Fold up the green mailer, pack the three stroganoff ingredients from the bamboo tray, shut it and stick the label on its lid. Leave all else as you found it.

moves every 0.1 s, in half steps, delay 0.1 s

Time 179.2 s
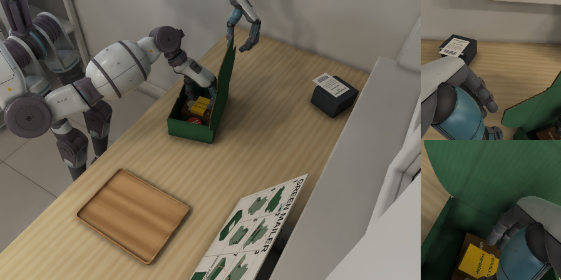C551 R491710474501600500591499458051t521522653i530593654m505594654e376677417 L522687513470583454407485534025t522464653i529420655m506419654e437654631

R506382489501492506500t500503500i500496500m500495500e548464479
R507386486501490508500t500503500i500495500m500495500e550464480
R508386483504490509500t500503500m500495500e553460481
R508390483504490509500t500503500i500496500m500495500e554458483
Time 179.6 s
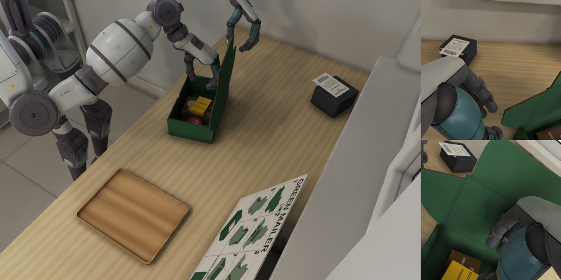C551 R492686472497600501593503463042t522526653i530588654m506588654e386670413 L522688513469583454407485534025t522464653i529420655m506419654e437654631

R510388483504490509500t500503500i500496500m500495500e555454487
R512394484502490510500t500504500i500496500m500495500e557452490
R521404482504490514500t500504500i500496500m500495500
R533416481506492519500t500504500i500496500m500495500
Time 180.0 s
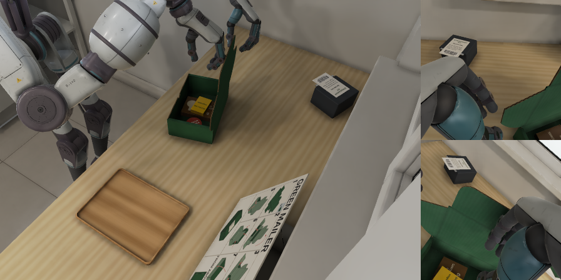C551 R494664469490599503595510470033t522530653i530583654m506582654e397660411 L522688513469583454407485534025t522464653i529420655m506419654e437654631

R549434478509494525500t500504500i500496500m500495500e576432504
R560452478508494529500t500504500i500496500m500495500e577412490
R571474478507496532500t500504500i500496500m500495500e575398482
R572492479509498531500t500504500i500496500m500495500e568398485
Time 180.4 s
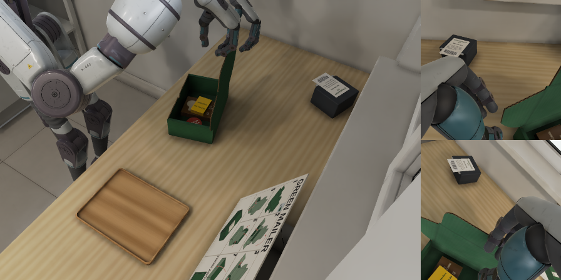C551 R503652464471596507592529476023t522534653i530578654m506576654e413643410 L522688513469583454407485534025t522464653i529420655m506419654e437654631

R556508484509500525500t500504500i500496500m500495500e548420490
R539514489505502517500t499504500i500496500m500495500e529444492
R525518493504502509500t499504500i500496500m500495500e517464495
R515518495502500505500t500505500i500495500m500495500e509478496
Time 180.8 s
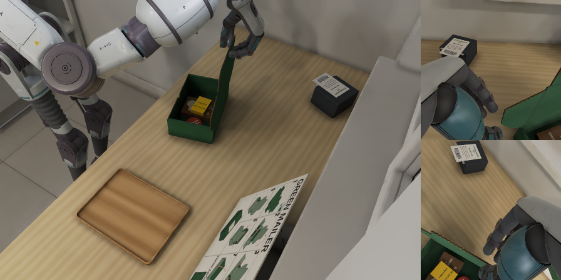C551 R514653462455589511586546477012t522539653i530574654m506569654e421629409 L522688513469583454407485534025t522464653i529420655m506419654e437654631

R497510499500500500500t500505500i500495500m500496500e494494487
R478504505499500492500t500505500i500495500m500497500e481500471
R465504509496500486500t500505500i500495500e469500455
R461498511496500482500t500505500i500496500e465502456
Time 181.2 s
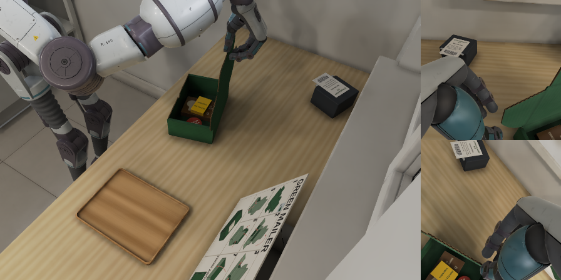C551 R512655462456589511586545477001t521545653i530568655m506565655e418628403 L522688513469583454407485534025t522464653i529420655m506419654e437654631

R463498510496500482500t500505500i500497500e465514465
R464504512496500482500t500505500e464522472
R461508511494500481500t500503499i500497499m500498499
R455510513494500476500t500505498i500496498
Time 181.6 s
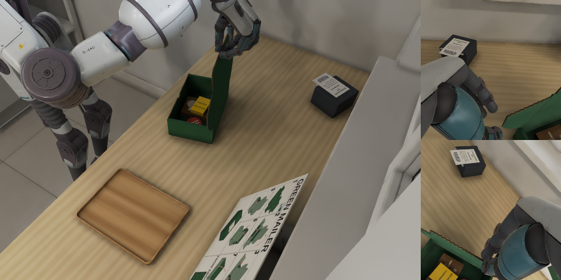C551 R505655464469595508592532476000t521549654i530565655m506564655e411631397 L522688513469583454407485534025t522464653i529420655m506419654e437654631

R449520514492500471500m500497499
R445528513491500465500t501505498m500498500
R447542513489500459500
R450558511487500455500
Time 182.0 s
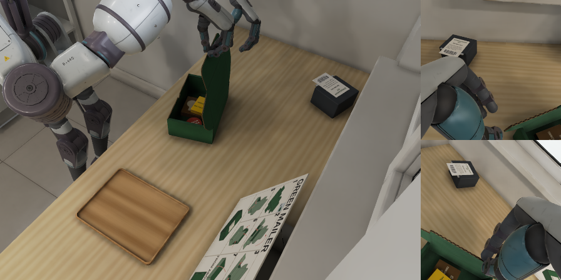C551 R495658467492600502596508475000t521547653i530563654m505563654e398639390 L522688513469583454407485534025t522464653i529420655m506419654e437654631

R458572510487500455500e410572485
R467574506489500455500e409572492
R477568503489502455500e414560494
R484562503487502455500m501499499e424548496
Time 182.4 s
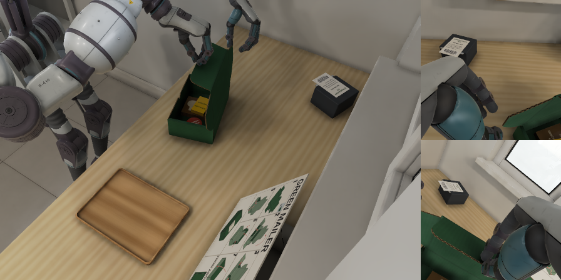C551 R488670468524597493594475476000t521548653i530563654m505563654e381652387 L522688513469583454407485534025t522464653i529420655m506419654e437654631

R490556502489500461500t501507498i499497499
R488546499492498471500
R469512483498498486500t501501499i500501500m500504500
R446482462507498501500t500493500i500511501m499512501e442478453
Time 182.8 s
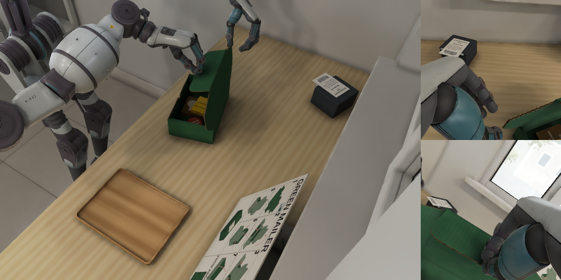C551 R486678469547587488585452478000t521549653i529564654m506563654e369657386 L522688513469583454407485534025t522464653i529420655m506419654e437654631

R455476428522494516500t500487500i500509499m500510500e433442422
R475490399536490528500t500488501i500514500m500515501e426414406
R492498383543488533500i500511501m500510501e423398405
R496500382546488535500i500508501m500508501e428394416
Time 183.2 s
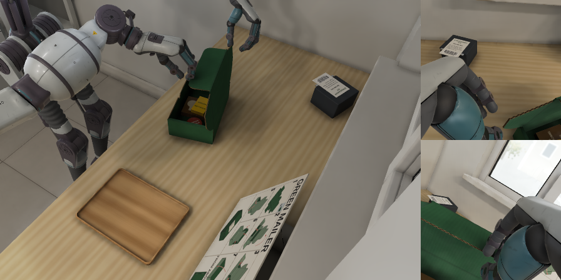C551 R477675454536593506591467476018t521538653i530576654m506577654e355642369 L522688513470583454407485534025t522464653i529420655m506419654e437654631

R497498390545490533500i500502500e438400433
R498498396542490532500m499500500
R507500401539490529500i500499500m500499500
R517510399538492527500e487462481
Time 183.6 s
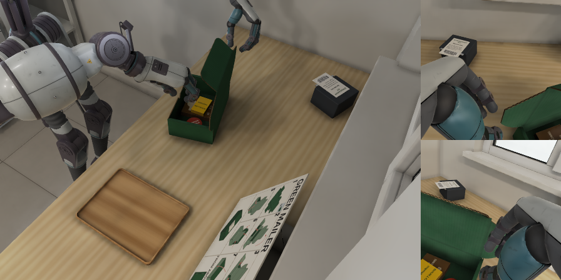C551 R476675434512593536597496478025t521536653i530581654m506581655e345624357 L522687513470583454407485534025t522464653i529420655m506419654e437654631

R537520410534492522500e512502501
R563532429524494516500
R583542455513498510500
R592548475504500505500
